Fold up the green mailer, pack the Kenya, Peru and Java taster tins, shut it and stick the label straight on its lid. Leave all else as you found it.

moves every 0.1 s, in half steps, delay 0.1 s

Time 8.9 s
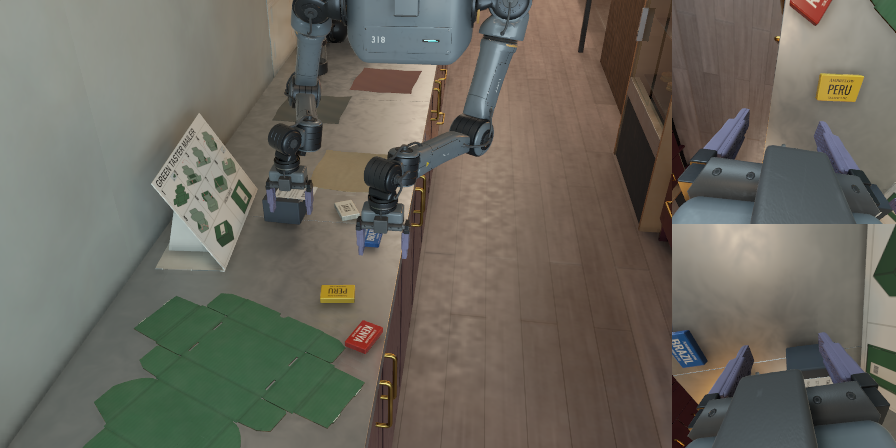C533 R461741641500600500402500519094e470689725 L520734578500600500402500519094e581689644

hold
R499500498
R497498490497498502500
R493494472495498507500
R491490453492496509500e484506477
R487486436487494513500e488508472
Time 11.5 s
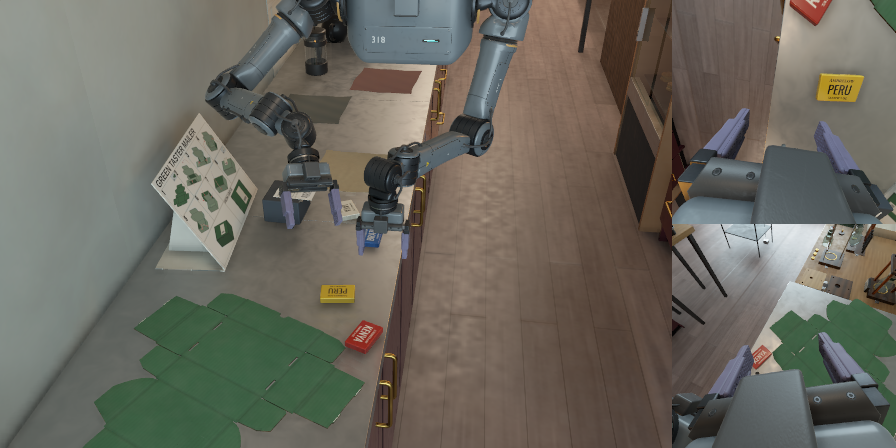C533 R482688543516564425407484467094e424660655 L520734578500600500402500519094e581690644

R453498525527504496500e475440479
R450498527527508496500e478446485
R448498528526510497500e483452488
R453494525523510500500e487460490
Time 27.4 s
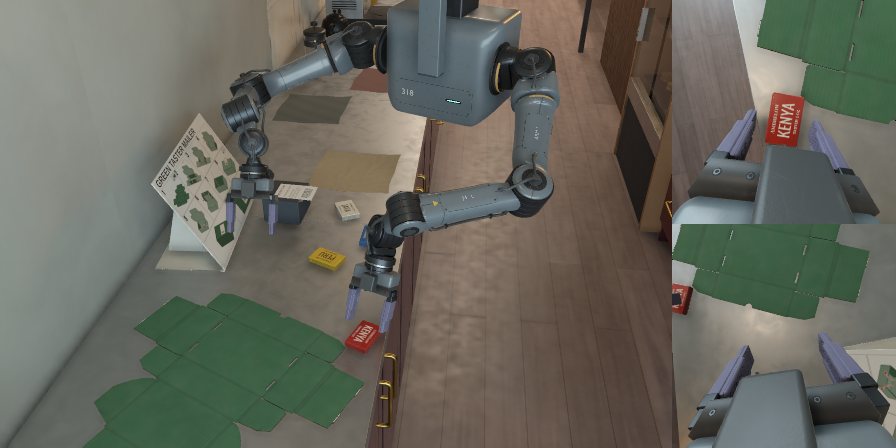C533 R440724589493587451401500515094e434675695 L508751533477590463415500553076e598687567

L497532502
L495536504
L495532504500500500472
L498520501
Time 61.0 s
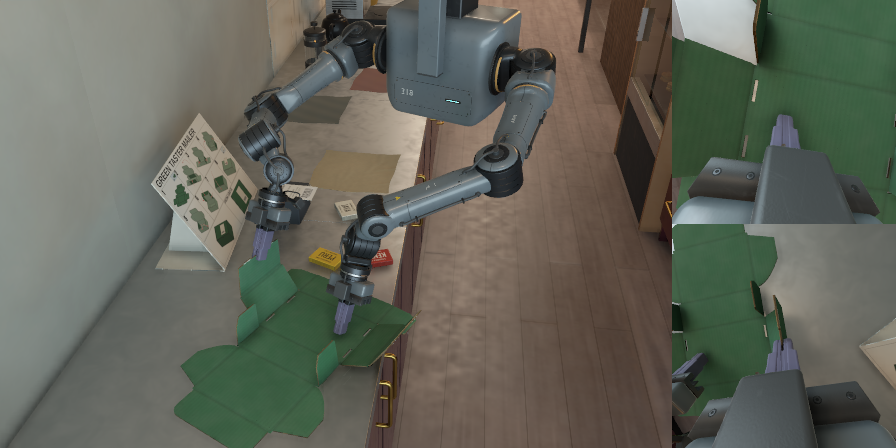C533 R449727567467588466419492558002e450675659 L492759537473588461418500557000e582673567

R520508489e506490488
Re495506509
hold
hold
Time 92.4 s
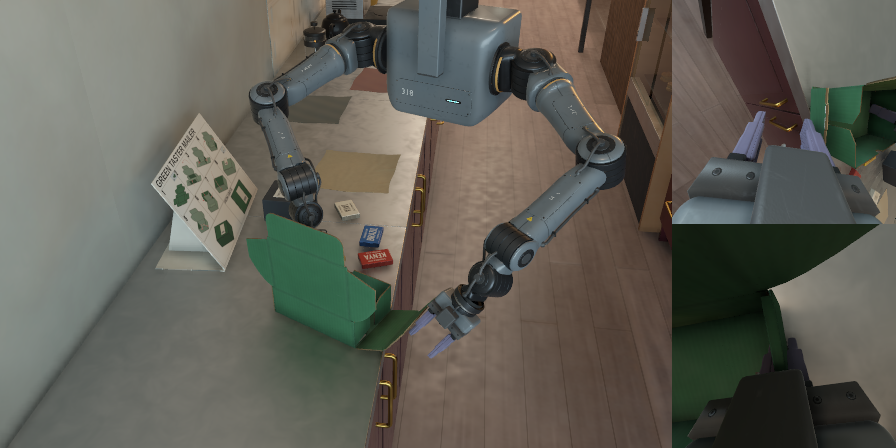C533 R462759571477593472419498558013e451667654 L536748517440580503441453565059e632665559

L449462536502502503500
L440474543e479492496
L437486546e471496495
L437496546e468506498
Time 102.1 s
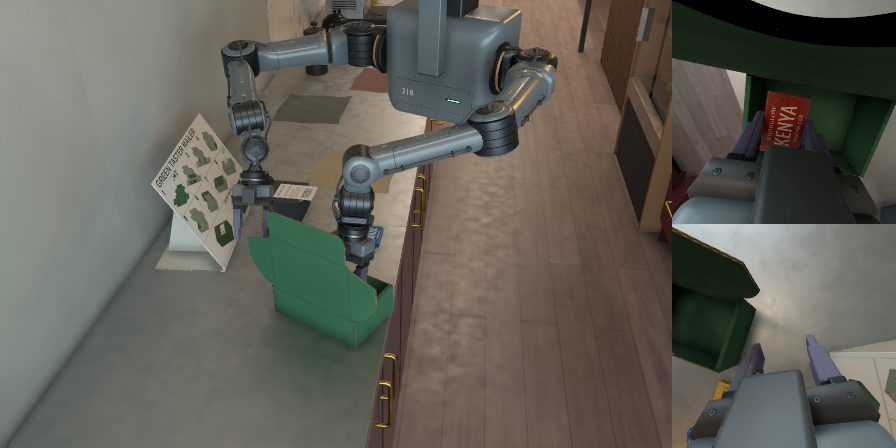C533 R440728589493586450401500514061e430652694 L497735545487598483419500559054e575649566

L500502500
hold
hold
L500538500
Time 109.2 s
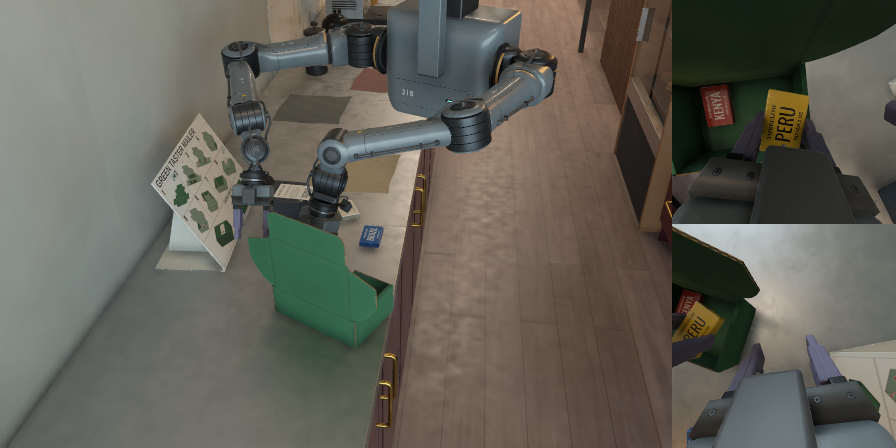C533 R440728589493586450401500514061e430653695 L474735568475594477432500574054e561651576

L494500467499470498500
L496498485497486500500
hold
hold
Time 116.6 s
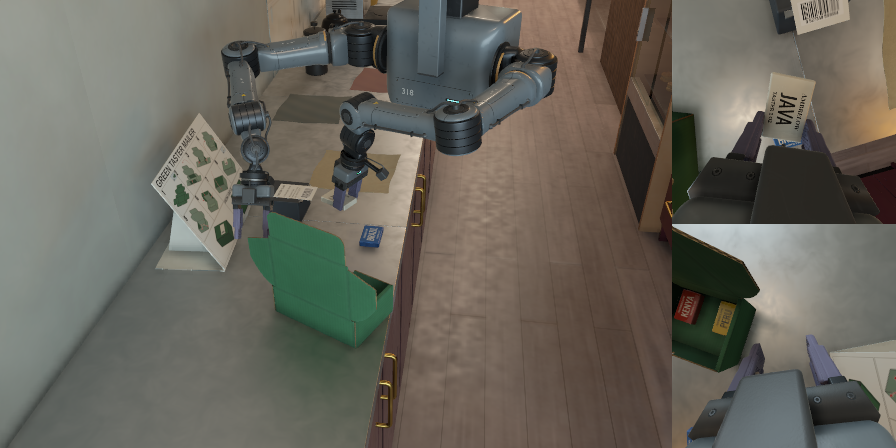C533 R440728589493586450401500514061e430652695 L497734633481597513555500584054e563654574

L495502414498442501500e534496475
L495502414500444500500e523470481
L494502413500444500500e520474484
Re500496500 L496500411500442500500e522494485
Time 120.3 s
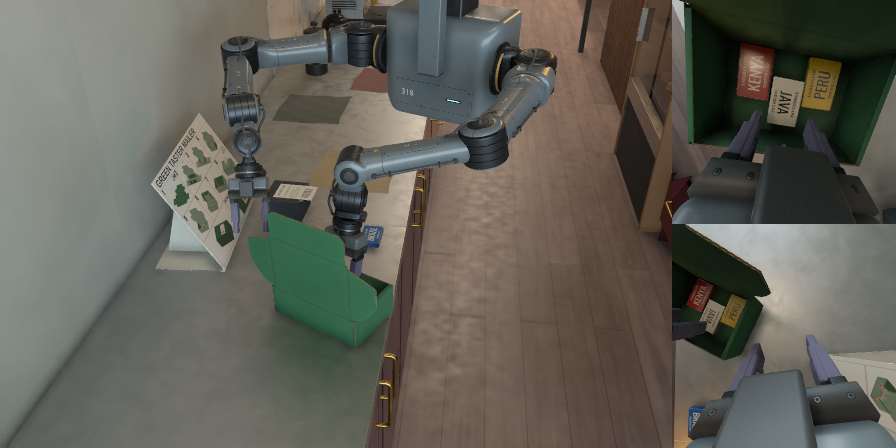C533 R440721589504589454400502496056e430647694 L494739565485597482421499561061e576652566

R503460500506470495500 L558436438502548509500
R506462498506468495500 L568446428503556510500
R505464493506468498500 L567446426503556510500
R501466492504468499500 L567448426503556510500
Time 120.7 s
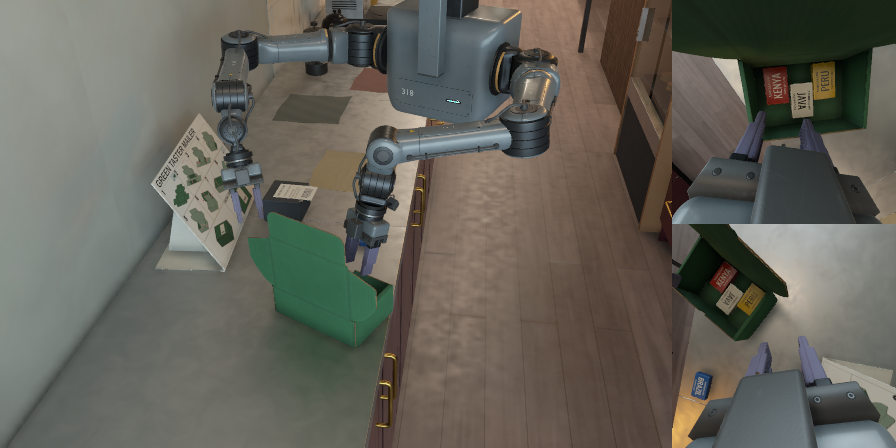C533 R441712589518590460404506471040e431642689 L507724551474596491448494585040e600645557

R502468486504468499500 L568446428502556512500
R502474480504468499500 L568446428502556512500e573468498
R503476475504468502500 L565446428503556510500
R502482470501470504500 L550452434500556510500
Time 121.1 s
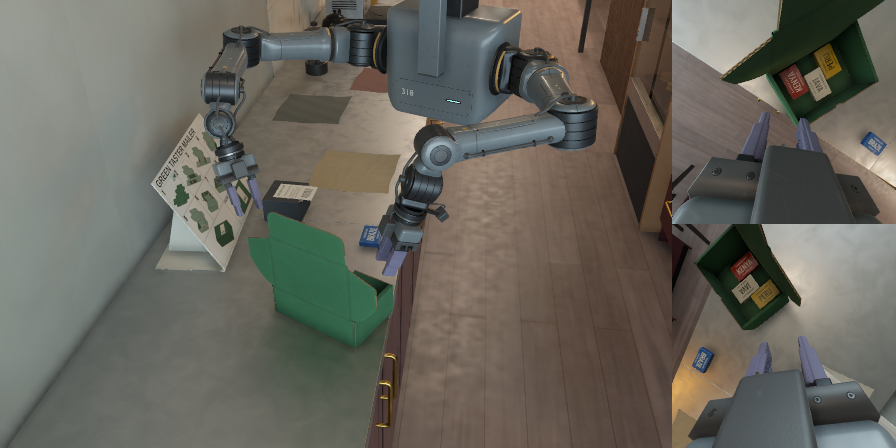C533 R442706586526591468413508452040e434638682 L520713537465594503483490598040e614641556

R501486463499470506500 L528460442496556508500
R502492458499468506500 L491470451494558505500
R501494450497470505500 L459480458493556503500
R500496452495472507500 L437490469490552503500
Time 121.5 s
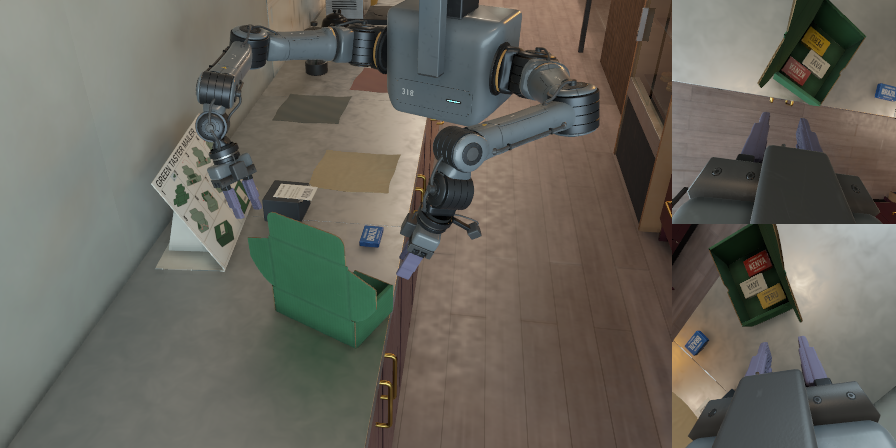C533 R442703576531592475429505430040e444633663 L525703522465592519532493595040e602633559

R502498458496474508500 L430496477487548503500
R502498470497482505500 L449496484488532502500
R499498486 L474496493493514501500
R500502497500498500500 L495500497
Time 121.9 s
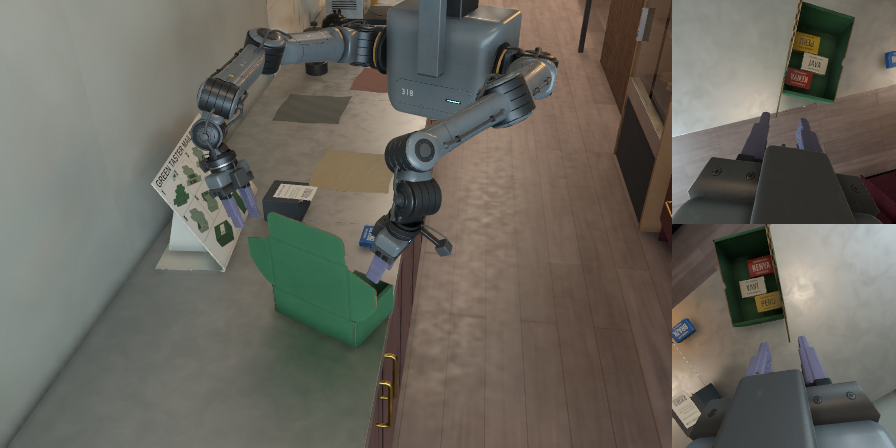C533 R442702568531593478441500419040e452632653 L513702518469593522558500581040e578632566

hold
L499500498500500500500
hold
hold
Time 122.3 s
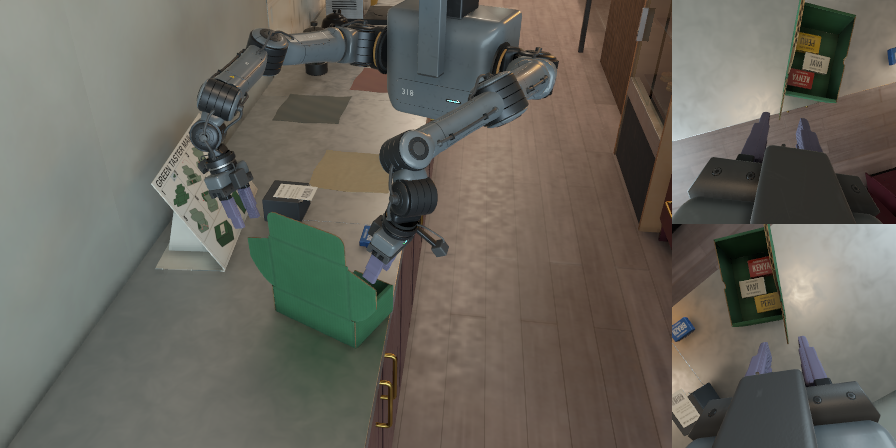C533 R442702568531593478442500419040e452632652 L512702518470593522559500581040e578633567

R509528493 L492528506
R516556485 L480556511502500499500
R522566485502500499500 L477568516
R519558485502502499500e513528484 L477560513502500499500
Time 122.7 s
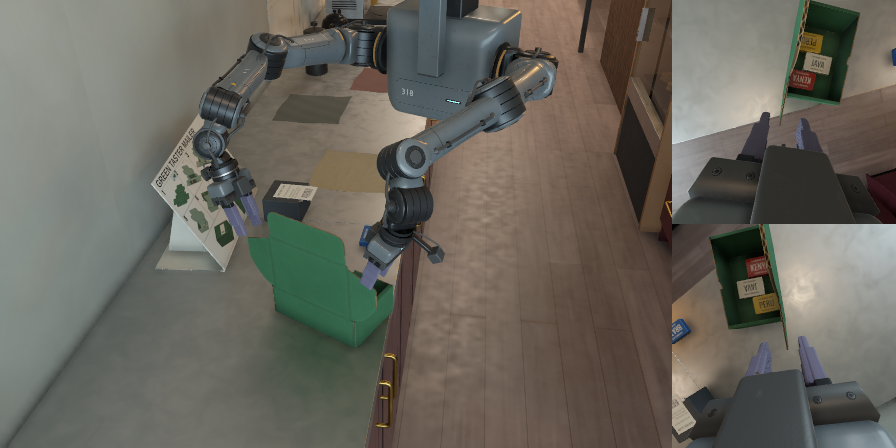C533 R444708567531593478442500419040e453636651 L510708519470593522559499581040e576636567

R511536488 L487536506
R502512496500500500500
R497500500
R500500500500500500460 L500500500500500500460
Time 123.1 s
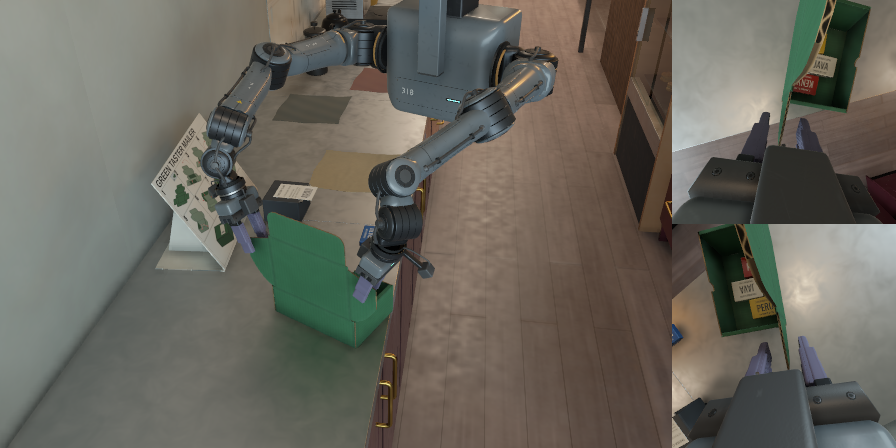C533 R447716564531593479441502419040e454640649 L507716521471593523559498581040e573641568

hold
hold
hold
hold
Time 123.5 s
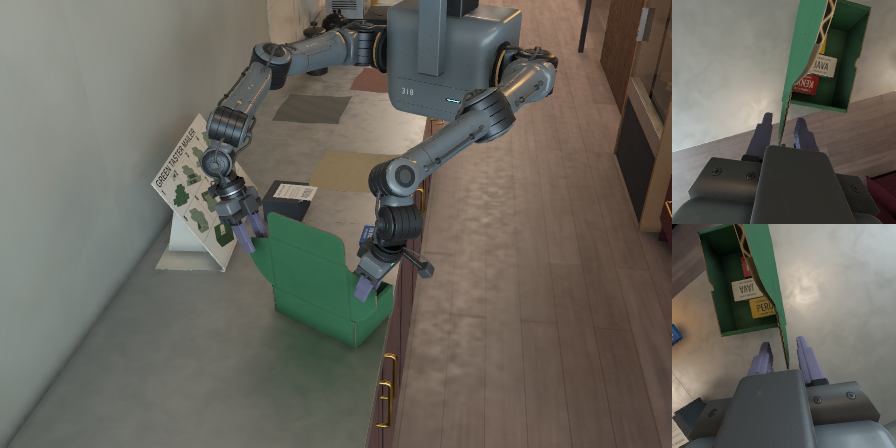C533 R447717564531593479441502419022e454640649 L507716521471593523559498581018e573641568

hold
hold
hold
R501500502
hold
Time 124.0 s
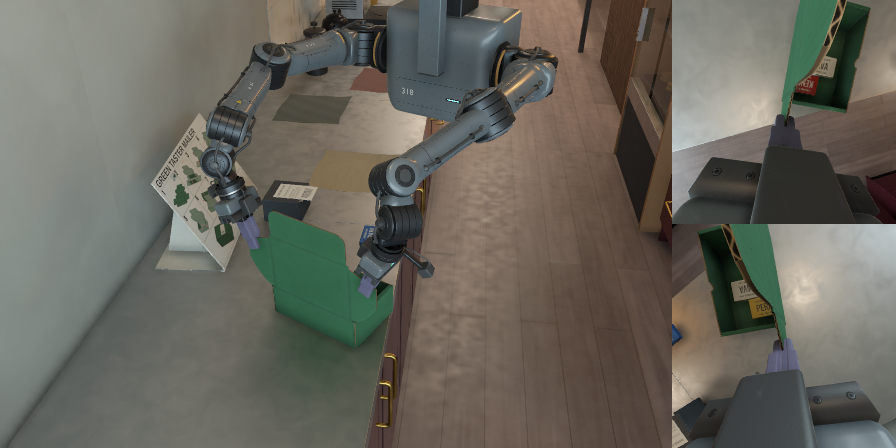C533 R447716564531593479441501419002e454640649 L507716521471593523559498581002e573641568

R501500502500502500500 L501502502500498500500
R505502506502516499500 L502504506500484500500
R509502511503530500500 L506506511500470500500
R512502511500536500500 L507504515500464500500
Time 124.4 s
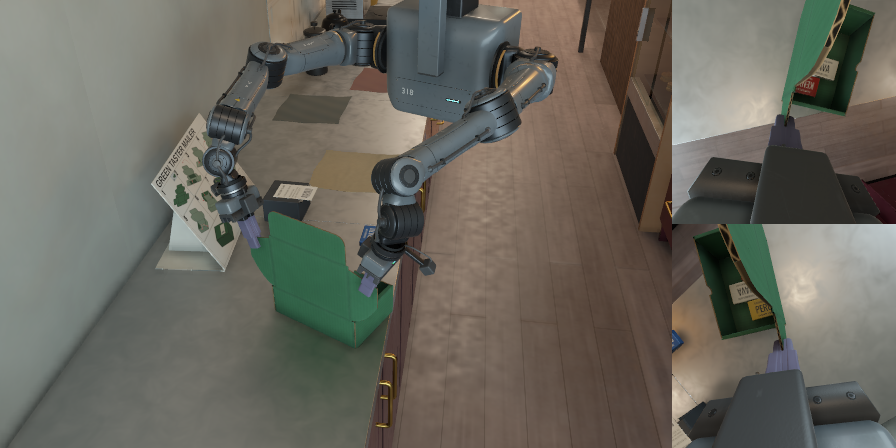C533 R447716565528593476432501427002e449640654 L508716521469593519549498587002e580641564

R513500513500538500500 L507504515500462503500e589508467
R513500510500538500500 L505504516500460503500
R513502510500538497500 L504504517501460502500
R513502507500538497500 L502504516501462502500
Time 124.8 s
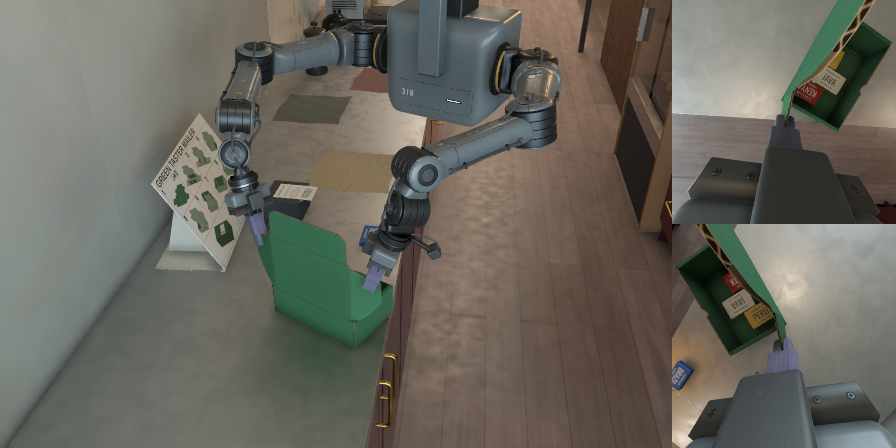C533 R450716568519593468414500449002e442643663 L509716525464593508521500598002e596643558

R513500507502538499500e486502521 L502504516501462502500
R515500506502538499500 L500504516501460502500
R514500504502538499500 L500504516501460502500
R515500503502538499500 L498504517501462502500
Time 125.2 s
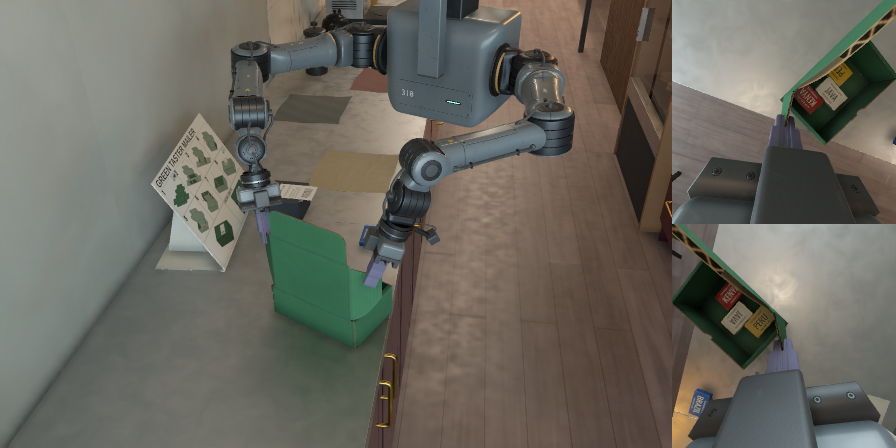C533 R453716569508593463403500477002e440645667 L509716528463593497492500600002e603646557

R515500503502538499500 L497504515501462502500
R514502502502538499500 L497504515500462500500
R514502502502538499500 L496504514500462500500e497502500
R516500500502538499500e507498489 L494504515500462500500e491498502
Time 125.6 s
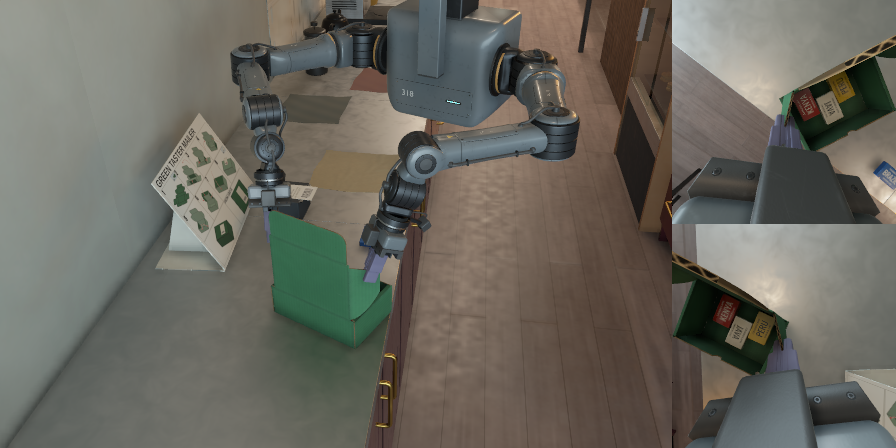C533 R456716569499592462400500503002e440646667 L509716531465593487467500594002e604647557

R514500499502536499500 L493504513500462500500
R515500496502536499500 L494504512500462500500
R515500496502538499500 L494504512500464500500
R514502499498536501500 L493506513497464502500
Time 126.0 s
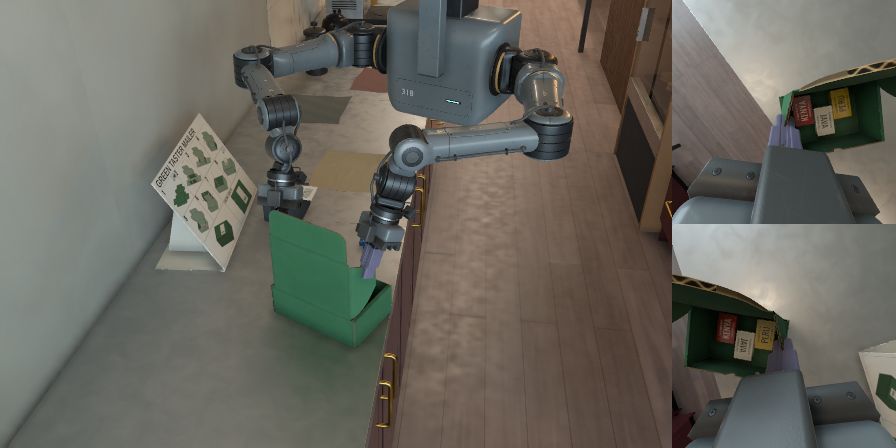C533 R459716568486592464406500535002e443646661 L507716534470593476438500579002e600648557

R517504502494532502500e513486482 L495506517494466505500
R518506506491532505500e512482486 L498508517492468509500
R518506506488530507500e512494483 L499512518489470512500
R519512508483528508500e508508488 L503514520484472515500
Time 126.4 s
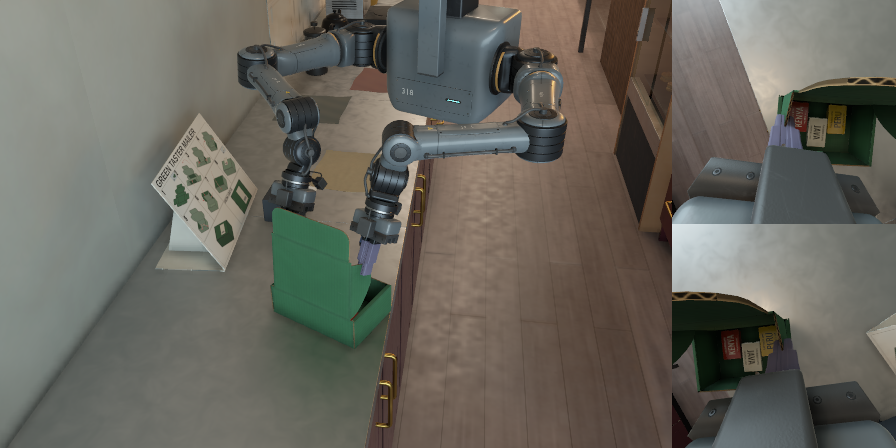C533 R463717569473588462418499557002e446644658 L506717537472589463421500561002e598649558

R521516514479522509500e503510495 L506518523481476518500
R521518519480514511500e499516498 L510522522482486517500
R519522521482506509500e493540508 L513526523483494514500
R518526519483502508500e491568515 L517530522483498514500
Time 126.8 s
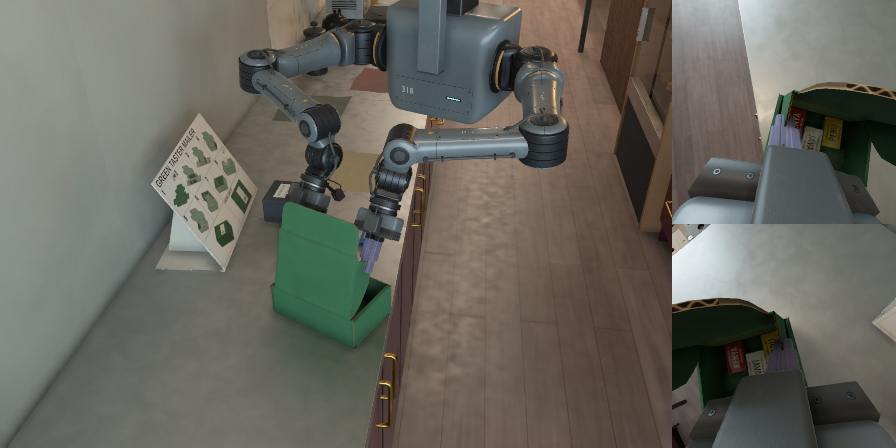C533 R467721572460577451425504567002e446649658 L508720542466578447414497551002e601653557

R517532525485498510500e492586522 L517536525486500514500
R517534522491496507500e495566519 L517540522490502510500
R515540522494496505500e493550521 L517546522492506506500
R515542522497494502500e493538523 L519550521497508500500
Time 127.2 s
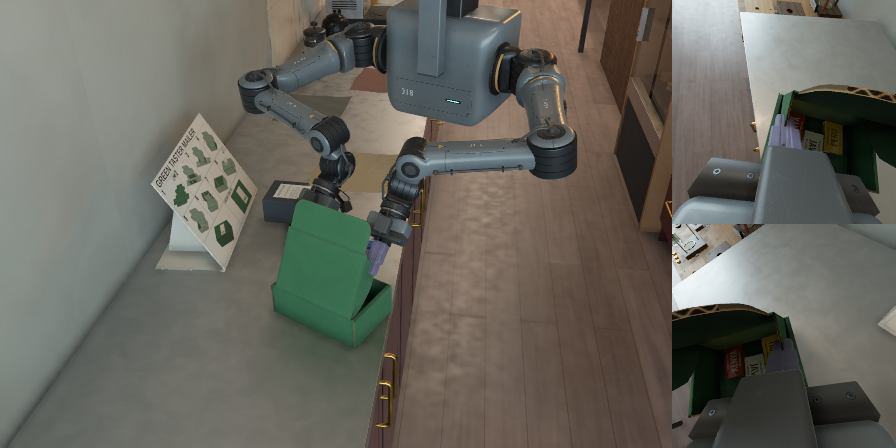C533 R469725576453566441424505565002e445661661 L511724546458565437415495552002e606658557

R512542521502492503500e489532524 L518550516500508497500
R507530515e492520516 L512538511503506495500
R506520508511496494500
R504514505
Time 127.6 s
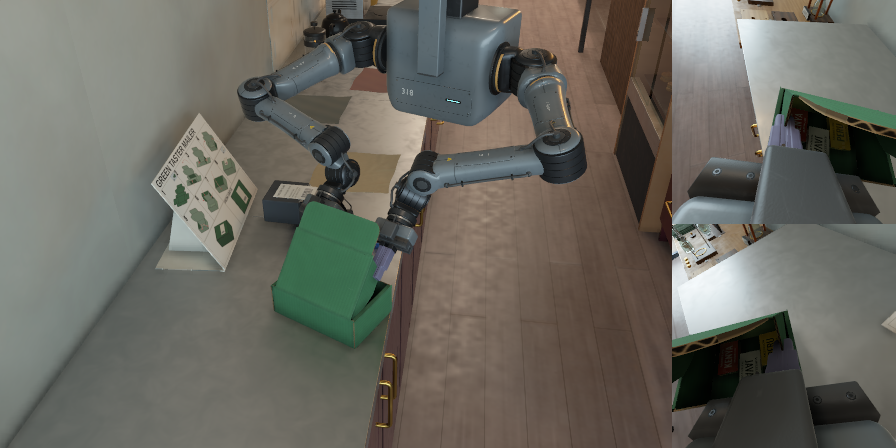C533 R471730579452560436422504562002e443668666 L513729548454560434417497555002e610660557

hold
R502514503509500493516
hold
hold
hold
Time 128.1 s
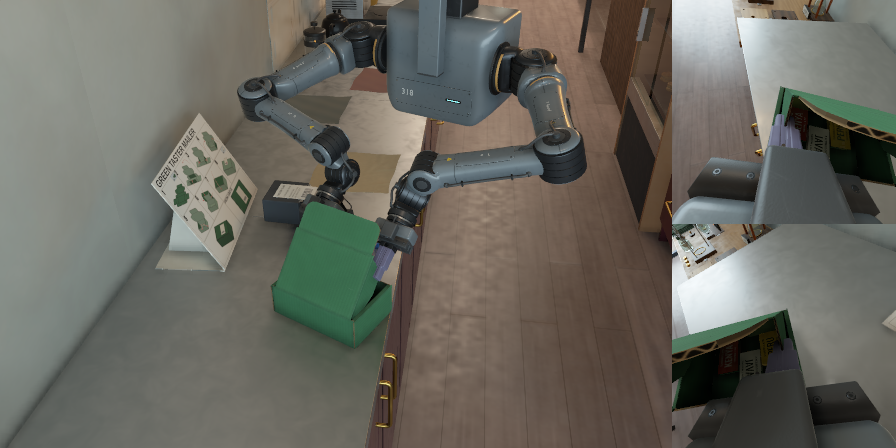C533 R471730578452560436422504563002e443668666 L513729548454560435417497555002e610660557

R502512503509498495500
hold
hold
hold
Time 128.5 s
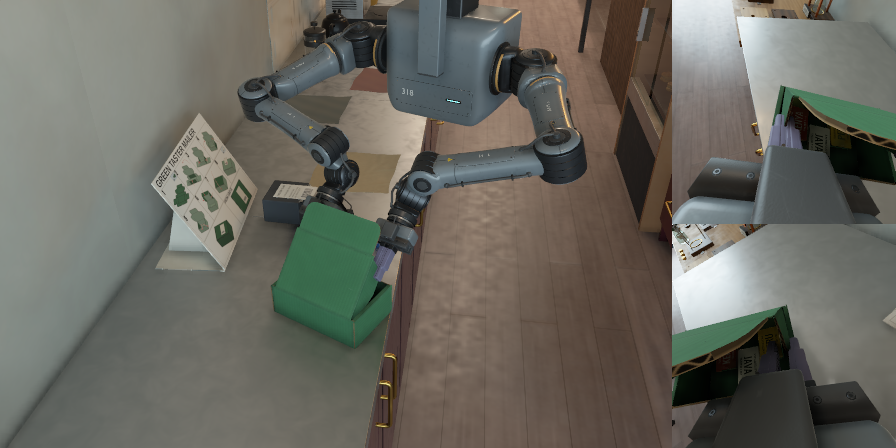C533 R471731579454564438422504562018e443668665 L513730548454561435417497555002e610660557

R500498503502498499500
R504488512499490496500e478494533
R510478522494480492500e459490571
R512474528490476487500e453478591
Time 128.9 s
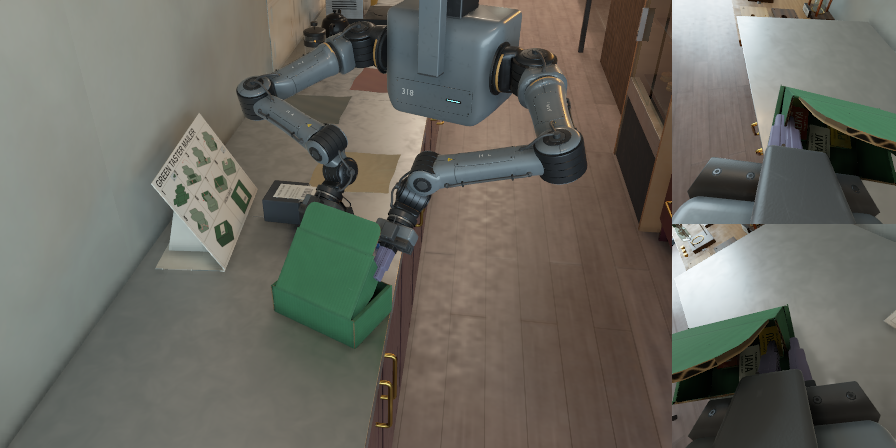C533 R472730579457564437420505559018e441668668 L513730548454561435417497556002e610660557

R508474532488474484500e454466606
R485478535489468483500e457478639
R456484538492462483482e468486656
R454476519499456493500
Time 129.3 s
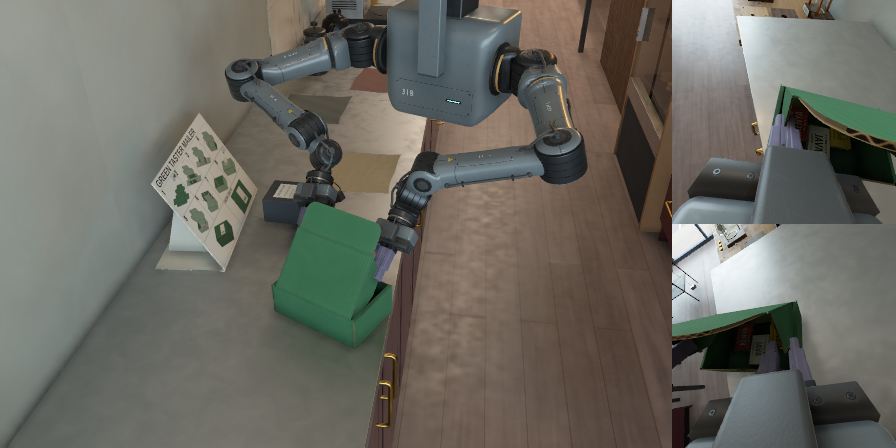C533 R470725587481563424410519538018e430662701 L513730548454561435417497555002e610660557

R468470492508452504500
R480466475516452510500
R484468474521452514500
R488468472521454514500
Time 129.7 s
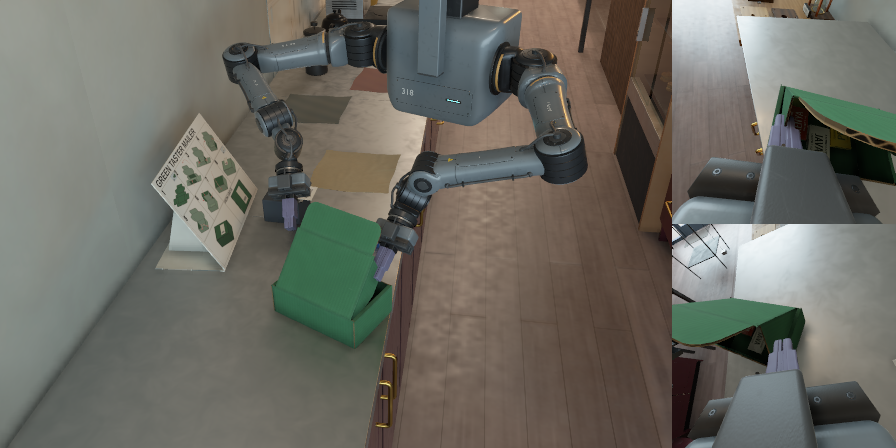C533 R464719586504567426402516509000e429656705 L513730548454561435417497555002e610660557

R491472469521454514500e506456437
R500480459521454514500e515454416
R515492445521454514500
R535510429521454514500
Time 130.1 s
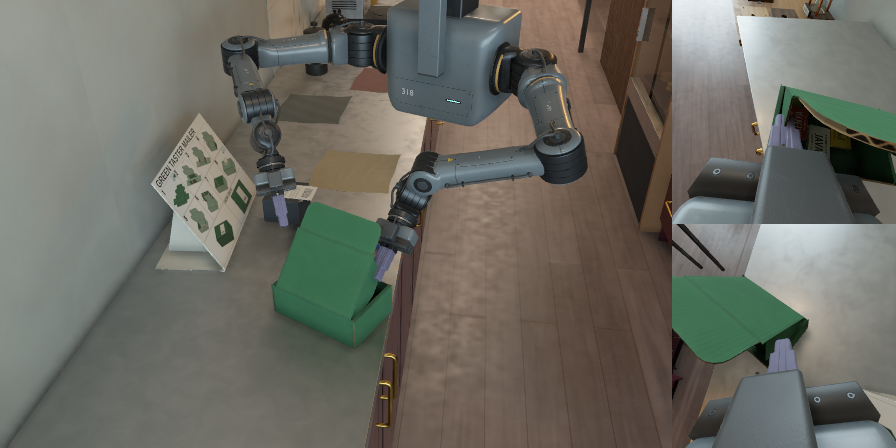C533 R463713577522580445404506471000e432645684 L513730548454561435417496555002e610661557

R551524413521456514500 L503514500508502494516
R554530411518460513500
R551532416517464512500
R544532437513470510500
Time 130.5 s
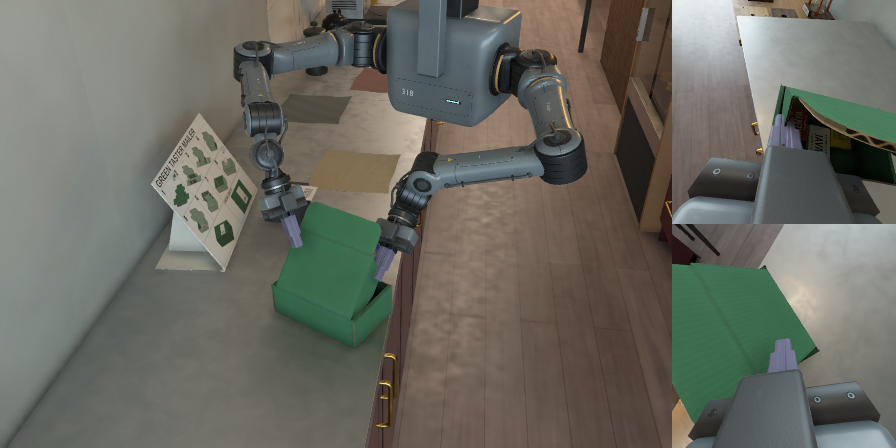C533 R473718558528590466419504442000e451642651 L513730548454561435417497556002e610661557

R537532476506482508500
R523532507 L501502504507504499500
R510520513501500502500 L507484518508510504500
R504510505 L519476523509516508500e559468497
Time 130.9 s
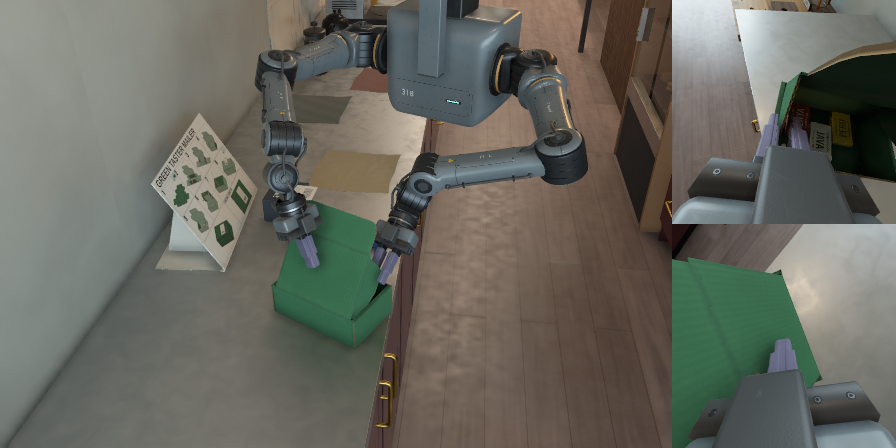C533 R480723553528592474426503433000e458643645 L513731549454563438418496557018e611661557

L523474523510522513500
L536478513511526517500
L559486484513530520500
R504508505 L569488468511534517482
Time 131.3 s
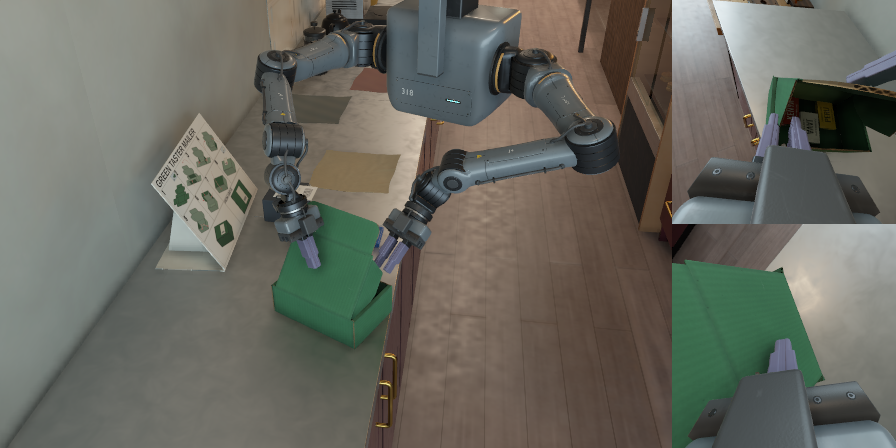C533 R480724553528593474426503433000e458643645 L519726553440563450428485568018e630655557

R510520513 L553486483498540501500
R512528518 L528490503488540489500
R507520515 L512496506493522491500
L504500502498506497500
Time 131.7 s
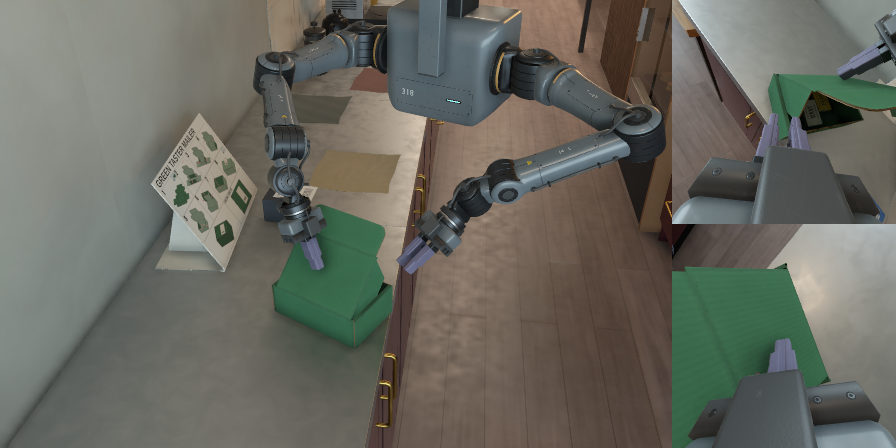C533 R482727556528593474426503433000e456645646 L530723549427562471452484586015e652652564

hold
L500502500
hold
hold
R504522512e491504505 L511496507493518491500
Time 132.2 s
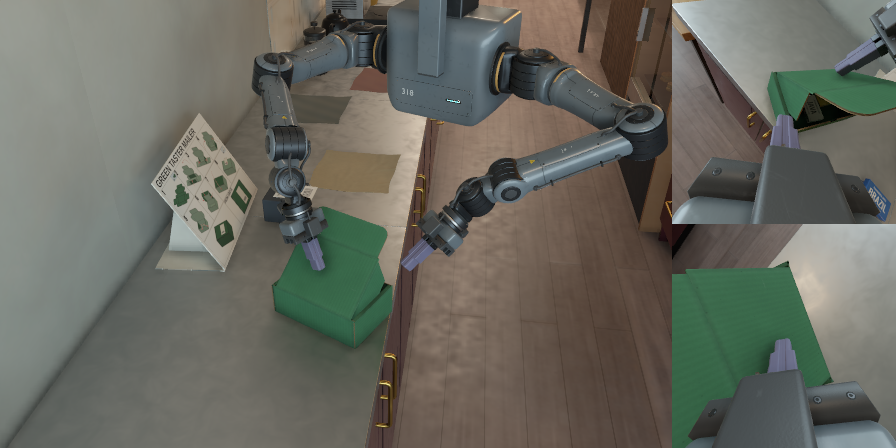C533 R482727556528593474426503433000e456645647 L530723549427562471452485587000e653652564

R509540518 L520492512484538480500
R509548518 L526492513481546477500
R506544513 L524492514483546475500
R502538509 L523490513483546475500e493470498
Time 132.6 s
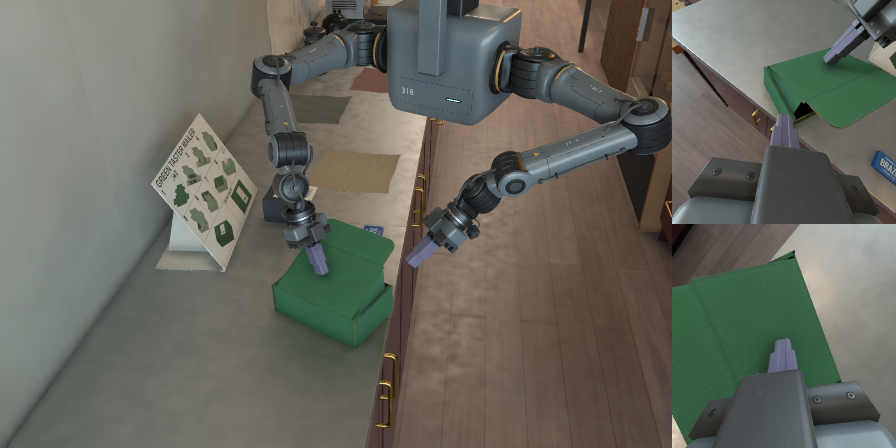C533 R484734559528593475426504433000e455649648 L535721552430570483477501597000e655647565

R499532506 L520492512481546477500e489468496
R498520501 L511498517481544477500
L499504521481544477500
L493506523481546477500
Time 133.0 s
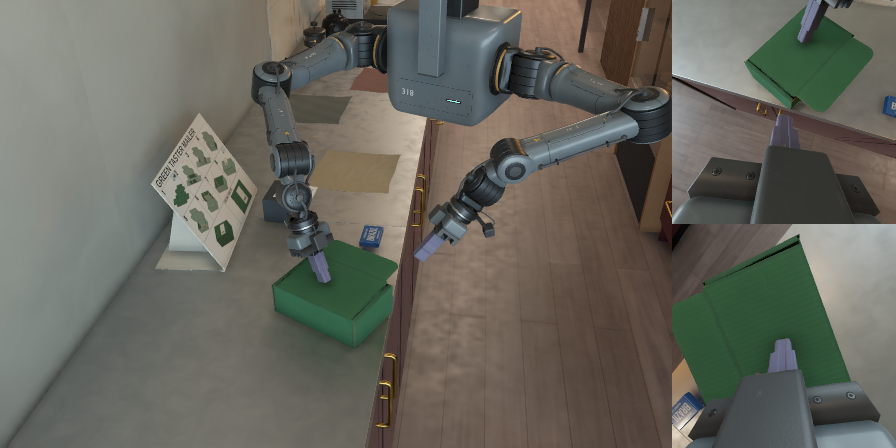C533 R485739560528593475426504433000e455651648 L538720555440580495513516598000e650641563

L495506522481546477500
L496506521481544477500
L489508524481542477500e429464485
L454514542485524478500e395464481
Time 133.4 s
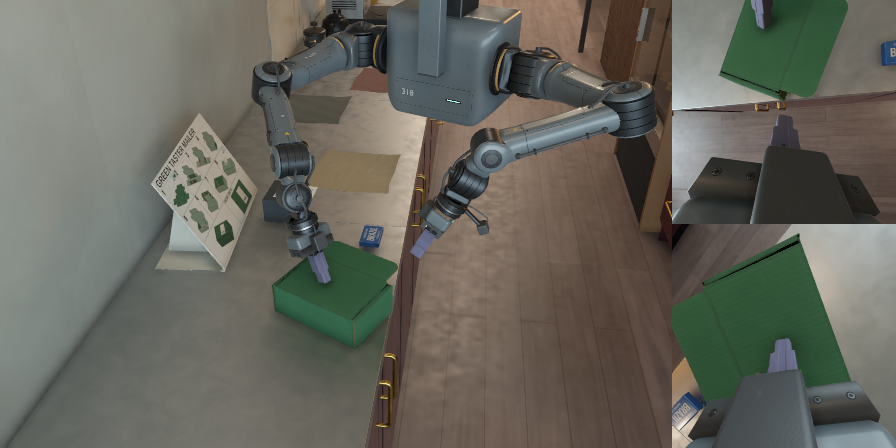C533 R485739560528593475426504433000e455651648 L537722560453588501545523586000e641637560

L419522562491504482500e354480484
L401526574492496483500e339490493
L401528574493496485500e332496511
L410544567494496487500e345512524
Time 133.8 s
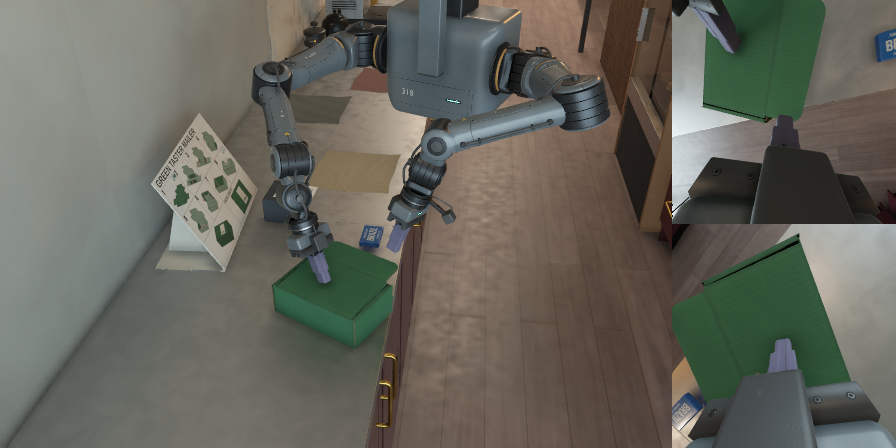C533 R485739559528593475426504433000e455651648 L519727574468595496557523579000e602632559

L427560556496496488500
L458564534497498493500
R493500495498498501500 L486558511
R473490460494490505500 L500548497
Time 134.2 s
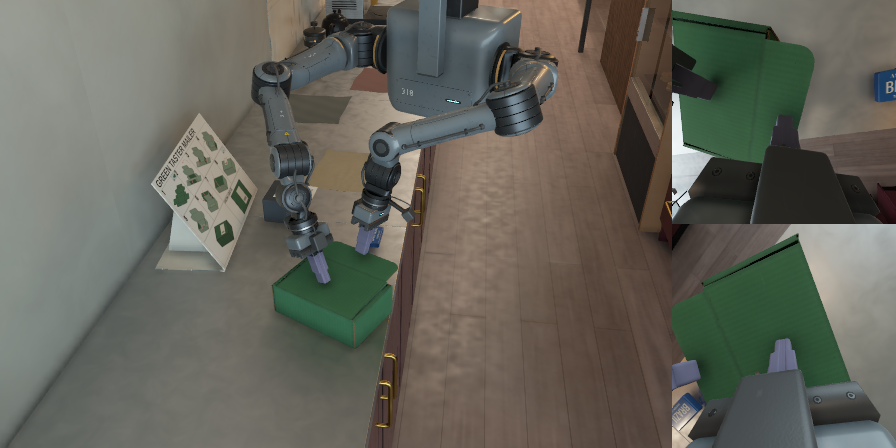C533 R484739560528593474426504433000e455651648 L506738584475597492557521580000e584637563

R453480422487480510500 L499538493
R449496407484474515500 L494532487
R459522417482472517500 L492530483
R487538449487482510500 L494520487
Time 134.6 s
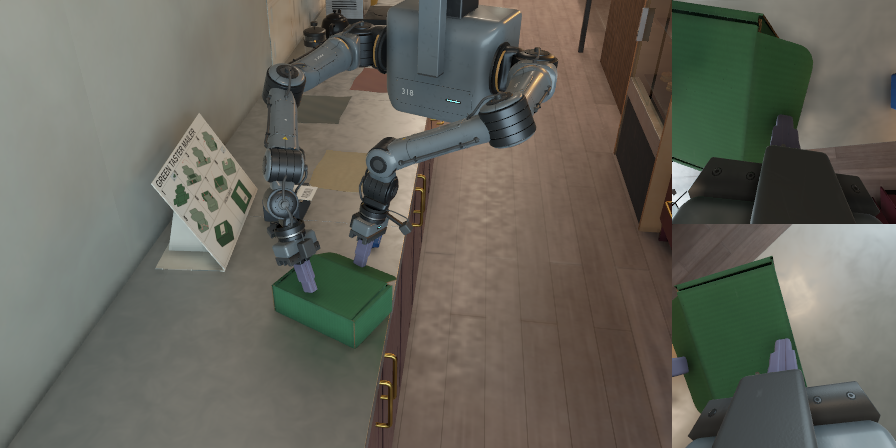C533 R475738544524592470438491422000e471654636 L505747582475597492557521580000e582644563

R507540477495494504500 L502510496e494500502
R507528492 L515502516
R503510498498500501500 L530494538
R501502502 L538484551
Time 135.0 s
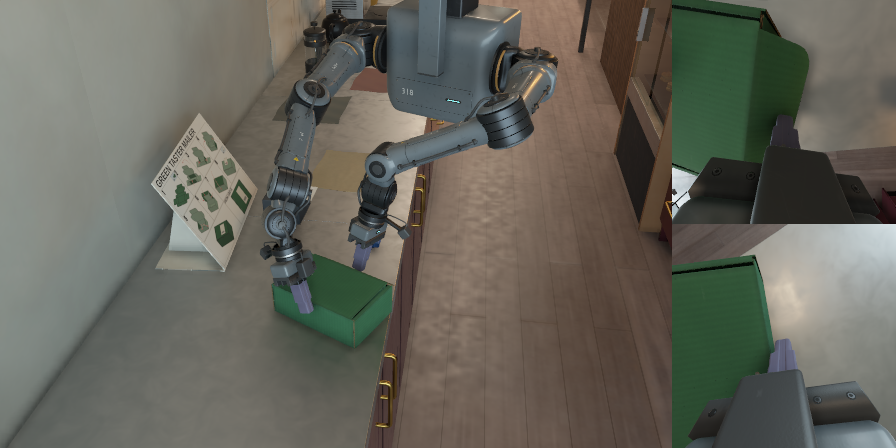C533 R475745538524592468443487419000e478659633 L505747583475596492556521580000e582643563

L537470553
L525454534
L511448514e507464502
L502464503e502472503
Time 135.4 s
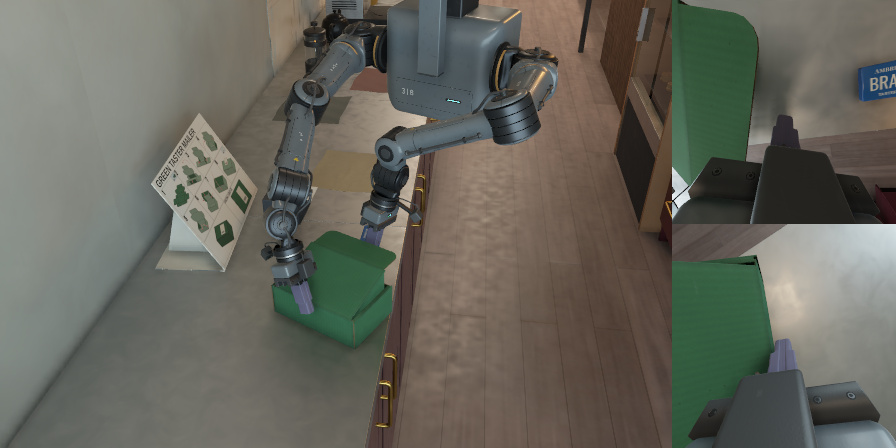C533 R475745539523592468443486419000e477659633 L513741593475596492556521580000e585640562

L501484502e500488503
hold
hold
hold
